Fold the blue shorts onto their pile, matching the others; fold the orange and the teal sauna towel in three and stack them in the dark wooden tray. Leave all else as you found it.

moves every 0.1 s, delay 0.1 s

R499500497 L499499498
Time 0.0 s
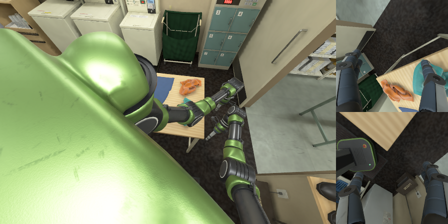C561 R587708320500600500582500557126t500425646i512574647m488574647e568633251 L612695376539588527428548450126t500575645i512426647m488426647e531634318 E554561

L499500498 B500500503
B500500511
R499499498 B500500523
B500500534
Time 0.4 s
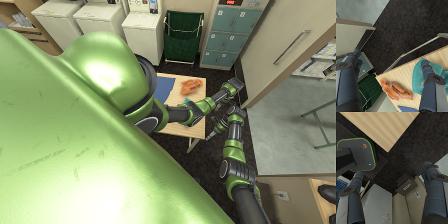C561 R587709321500600500582500557126t500425646i512574647m488574647e567633250 L612695376539588527428548450126t500575645i512426647m488426647e532634318 E554561

B500500544
B500500553
B500500561
B500500567
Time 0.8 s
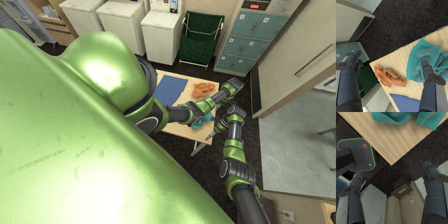C561 R587708321500600500582500557126t500425646i512574647m488574647e568633249 L612696376539588527428548450126t500575645i512426647m488426647e533634317 E554561

B500500572
B500500575
B500500577
B500500577
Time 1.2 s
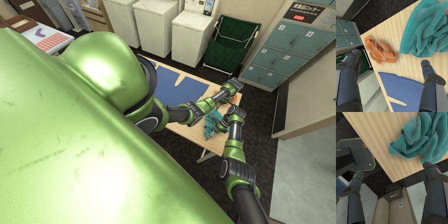C561 R587708320500600499582500557126t500425646i512574647m488574647e568633249 L612696376539588527428548450126t500575645i512426647m488426647e534634317 E554561

B500500576
B500500572
B500500566
B500500560
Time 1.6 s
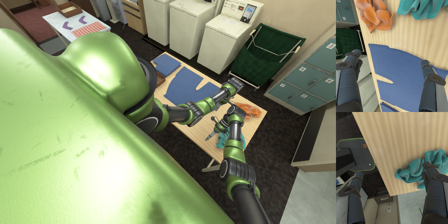C561 R587708320500600499582500557126t500425646i512574647m488574647e568633249 L612695376539588527428548450126t500575645i512426647m488426647e534634317 E554561

B499500553
B498500543
B499500532
B500500521
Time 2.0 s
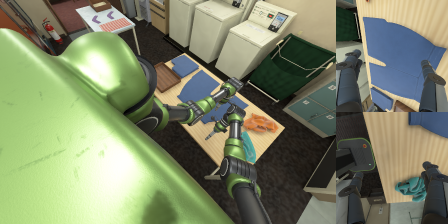C561 R587708323500600500582500557126t500425646i512574647m488574647e569632254 L612696378539588527428548450126t500575645i512426647m488426647e533634321 E554561

B500500510
hold
R499500499
hold
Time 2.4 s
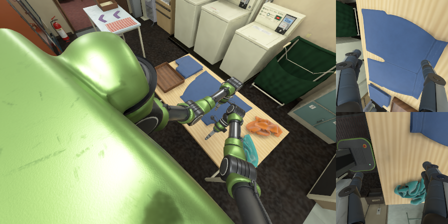C561 R586708323500600500582500557126t500425646i512574647m488574647e567632256 L612696379539588527428548450126t500575645i512426647m488426647e530634323 E554561

hold
hold
hold
E488498
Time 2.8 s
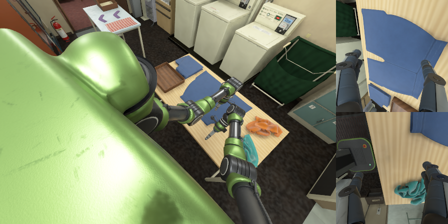C561 R586709323500600500582500557126t500425646i512574647m488574647e567631256 L612696379539588527428548450126t500575645i512426647m488426647e531634322 E554561

E462494
E428489
E399484
E385482
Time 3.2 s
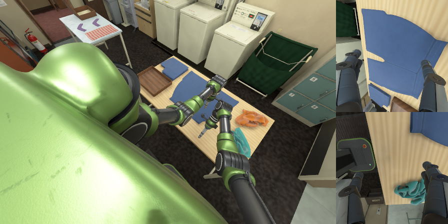C559 R568709337500600500570500572126t500425646i512574647m488574647e562632267 L583696396533588534439548437126t500575645i512426647m488426647e514634326 E543559

E389483
E412486
E446492
hold
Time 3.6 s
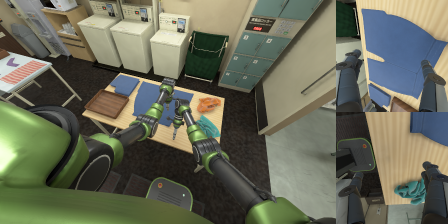C555 R517710355500600500532500595126t500425646i512574647m488574647e542633289 L504697414515588545472548417126t500575645i512426647m488426647e473635321 E517555

hold
R500500498
hold
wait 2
R498501501502501501500t500505500i500495500m500495500 Lt500495500i500505500m500505500
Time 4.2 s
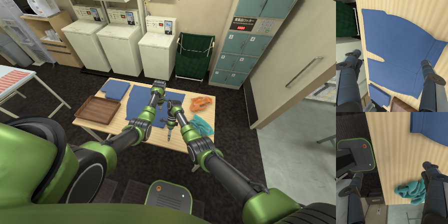C555 R510710355500600500526500596126t500425646i512574647m488574647e539633291 L494697414513588546477548415126t500575645i512426647m488426647e468635319 E514554

R496502505505502501500t500512500i500488500m500488500 Lt500488500i500512500m500512500
R495503509508503502500 Lt500488500i500512500m500512500
R497503512510504503500t500511499i500490499m500490499 Lt500489500i500511500m500511500
R505501516510508503500t500511499i500489499m500489499 L502499497501497499500t500489500i500511500m500511500
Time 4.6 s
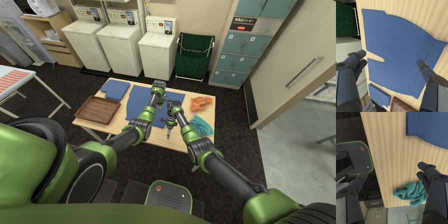C555 R509711358499600506529495596109t500436646i512562647m488562647e539634291 L494697414513588546477548415109t500564646i512438647m488438647e468635319 E514554

R516499520507512502500t500511500i500489500m500489500 L506498496502494499500t500489500i500511500m500511500
R532496520504515500500t500512500i500488500m500488500 L513496493503492498500t500489500i500511500m500511500
R546493519501516500500t500513500i500487500m500487500 L518493491503491498500t500489500i500511500m500511500
R557492517500516500500t500512500i500488500m500488500 L523492489503490498500t500489500i500511500m500511500
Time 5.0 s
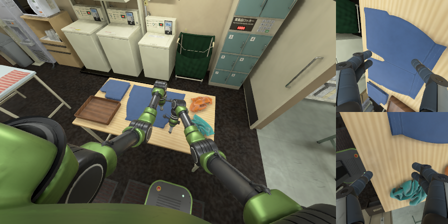C555 R516710365499599514542488590082t500450645i512549647m488549647e543635290 L497696413511587549484550415084t500551646i512450647m488450647e469637317 E514554

R563491515500516500500t500512500i500488500m500488500 L525492488503490498500t500489500i500511500m500511500
R563491512500516499500t500512500i500488500m500488500 L524492488503490497500t500489500i500512500m500512500
R559491510500516499500t500503500i500497500m500497500 L522493489503490497500t500489500i500511500m500511500
R556492508499516500500t500511498i500492499m500492499 L519494489502490496500t500494499i500505499m500505499
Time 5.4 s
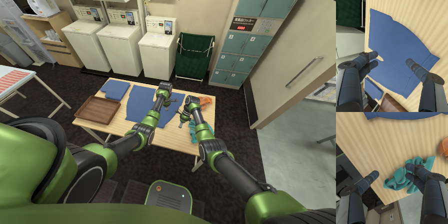C555 R537707370501599514559488580054t500464645i512535647m488535647e552636291 L505693409507585553496553415058t500538646i512463647m488463647e471639313 E514554

R555492507499517500500t500501500i500499500m500499500 L518495489502490497500i500503500m500503500
R556492506500517500500t500509498i500493499m500493499 L518495490501490496500t500494499i500505499m500505499
R556492504500516499500t500500501i500498501m500498501 L518496489501490496500t500487497i500510498m500510498
R555493500500516499500t500506499i500495499m500495499 L517496488501490496500t500497500i500503500m500503500
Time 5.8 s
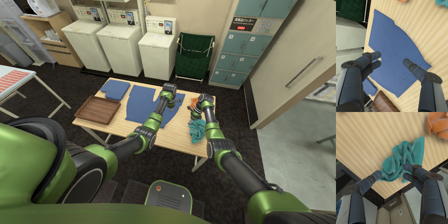C555 R557704373504599512574489566044t500470644i512531646m488531646e561636291 L512691406504583555509555417045t500531645i512469646m488469646e473641310 E514554

R555492498499516500500t500498501i500500501m500500501 L517496487501490497500t500503501i500498501m500498501
R555492495499516500500i500501500m500501500 L517496487500490497500
R555492495499516500500 L516496486500490496500
R555493493499516500500 L516496485500491496500i500499500m500499500
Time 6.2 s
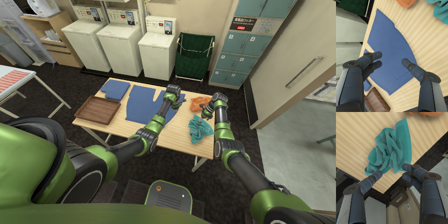C555 R577701372506599510586490551043t500470645i512530647m488530647e570635291 L517690402500583556521555419044t500531645i512470647m488470647e475642307 E514554

R554492492499516500500 L515496484500491496500
R554492489500516500500 L516496484499491496500
R555492487500516500500 L516496483499490495500
R556492483499516500500 L515496483498490495500
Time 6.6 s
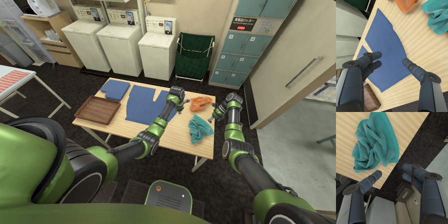C555 R596699369507599508594491533044t500469645i512531646m488531646e578635289 L523688397497583555533553422045t500531646i512470647m488470647e477644304 E514554

R557492481499516500500 L514497483498491496500
R556492479499516500500 L513497482498491496500
R553492478499516500500 L514497481498491496500
R548492479499516500500 L517496478497491495500
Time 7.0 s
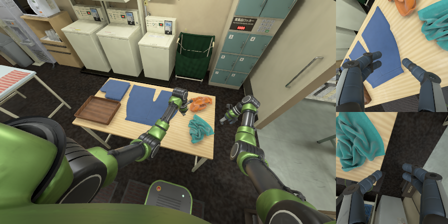C555 R616696363508600505599492514044t500469645i512531646m488531646e587635286 L528687391495585553544549425045t500531646i512470647m488470647e478645301 E514554

R541492482500515500500 L519496476497492496500
R534492486500513500500 L525497471497493496500
R528491488500512500500 L530497466496495496500
R524491490501511500500 L535497460496496495500
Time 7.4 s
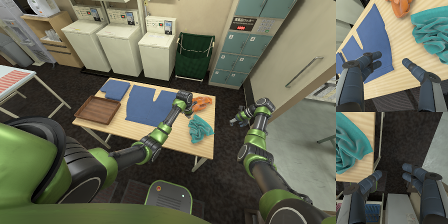C555 R631693357508600503600492496045t500469645i512531646m488531646e594634282 L536686382495587549554544428045t500531646i512470647m488470647e479646298 E514554

R521491491501511500500 L538496456496496495500
R520492491501511500500 L538497454495496496500
R520492491501511500500 L536497453495497496500
R520492490501511501500 L534497453494497496500
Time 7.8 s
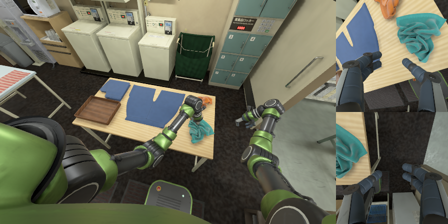C555 R639690354508600503598493483045t500469645i512531646m488531646e597634280 L549684366497590544560537429045t500531646i512470647m488470647e482647292 E514554

R520491490501511501500 L531496453494497496500
R520491489501510500500 L528496452494497497500
R520491488501510500500 L526496450493498497500
R519491488501510501500 L524496449493498497500
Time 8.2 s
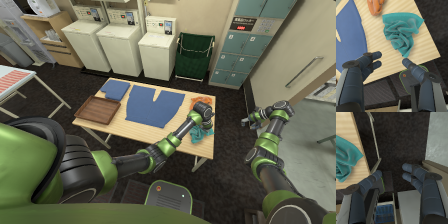C555 R646687351508600503595494470045t500469645i512531646m488531646e601633278 L560683349499593537563530429045t500531646i512470647m488470647e485648287 E514554

R519491488501511501500 L522496449493497497500
R519491488501511501500 L520496448493497497500
R519491487501510500500 L519496448492498498500
R518491487501510501500 L518496447492498498500
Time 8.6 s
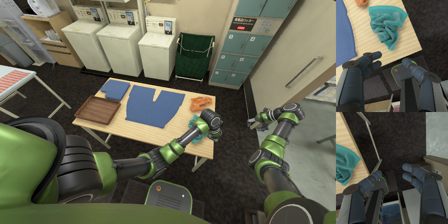C555 R654684346507600504591495458045t500469645i512531646m488531646e604633276 L568681331501596529567522429045t500531646i512470647m488470647e486650282 E514554

R518491487501510501500 L516496446492498499500
R518491487501510501500 L513495446492498499500
R518491486501510501500 L510495445491498499500
R517491486501510501500 L508495445491499499500
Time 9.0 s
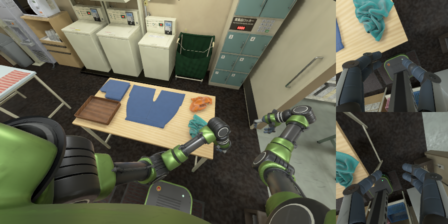C555 R660681342506600504585497447045t500469645i512531646m488531646e607633273 L573680312501598520568514428045t500531646i512470647m488470647e487650277 E514554

R517491486501510501500 L506494445491499500500
R516491486501510501500 L505494445491499500500
R516491485501510501500 L504494446491499500500
R514492486501509501500 L502495449492499500500
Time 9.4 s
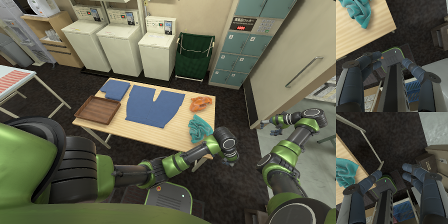C555 R667678337505600504578499437045t500469645i512531646m488531646e609632270 L576678293501600510570506428045t500531646i512470647m488470647e487651272 E514554

R512492488501508501500 L500494456493499501500
R509494491501506501500 L499496465494499501500
R506496493500504500500 L498497474495500500500
R503498495500503500500 L498499484497500500500
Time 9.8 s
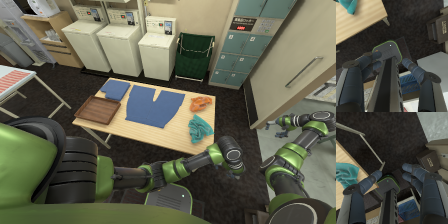C554 R671675334504600505572501430045t500469645i512531646m488531646e611632268 L576676278500600502570501429045t500531646i512470647m488470647e486652268 E514554

hold
hold
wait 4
R497500499 L498501499
hold
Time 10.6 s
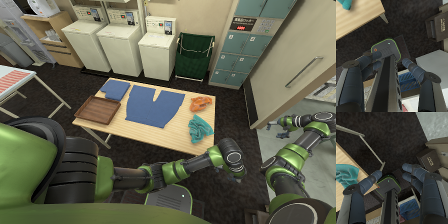C555 R672675333504600505570501429045t500469645i512531646m488531646e612632267 L576675275499600500570500429045t500531646i512470647m488470647e486652267 E514554

hold
L498500499
hold
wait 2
B503503502
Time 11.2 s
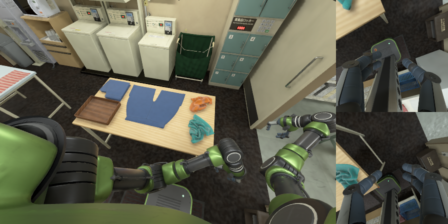C555 R672675333504600505570501429045t500469645i512531646m488531646e612633267 L576675275499600500570500429045t500531646i512470647m488470647e486653267 E514554

B509508505
B516515508
R496499501 B523521512
B528526515
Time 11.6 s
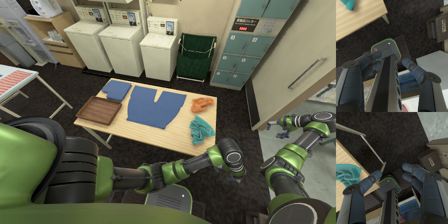C554 R671675333504600505570501429045t500469645i512531646m488531646e610633268 L575675276499600500570501429045t500531646i512470647m488470647e484653268 E514554

B532530518
B537535521
B541539523
B543542525
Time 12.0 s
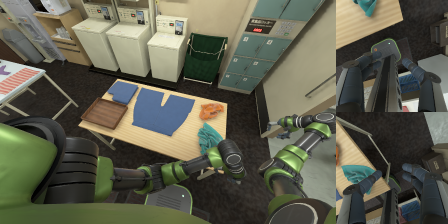C555 R670675329504600505570501429045t500469645i512531646m488531646e608633261 L574675272499600499570500429045t500531646i512470647m488470647e483652262 E514554

B545545526
B548547527
B550548528
B550548529
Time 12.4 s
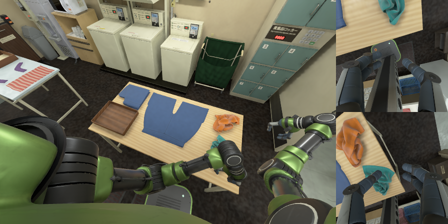C555 R670674329504600505570501429045t500469645i512531646m488531646e609634262 L574675272499600500570500429045t500531646i512470647m488470647e483652263 E514554

B549548528
B548547527
B546545526
B543542525
